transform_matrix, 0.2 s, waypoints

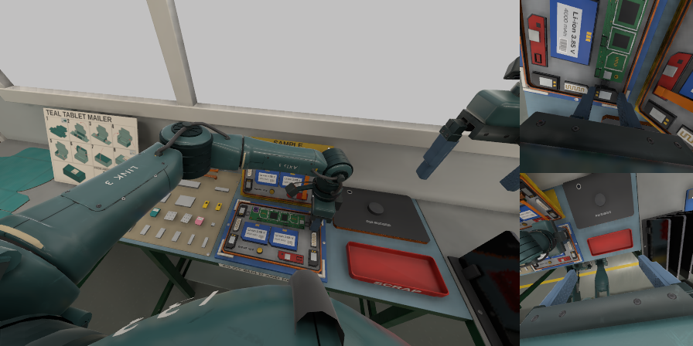R 386 -255 1058, 0 0 -100, 0 -100 0, 110. L 447 -74 784, -1 1 -100, 100 0 -1, 39. Base. Head 12 43. Camera 110 17 1266, 71 15 -69, 21 -98 0
right matrix: 1.000 0.000 0.001 0.386 0.000 -1.000 0.001 -0.255 0.001 -0.001 -1.000 1.058; gripper: 0.110
left matrix: -0.003 1.000 -0.007 0.447 1.000 0.003 0.008 -0.074 0.008 -0.007 -1.000 0.784; gripper: 0.039
base: 0.000 0.000 0.000
head: 0.209 0.758

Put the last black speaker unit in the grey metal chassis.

left matrix: -0.003 1.000 -0.007 0.446 1.000 0.003 0.008 -0.074 0.008 -0.007 -1.000 0.781; gripper: 0.035
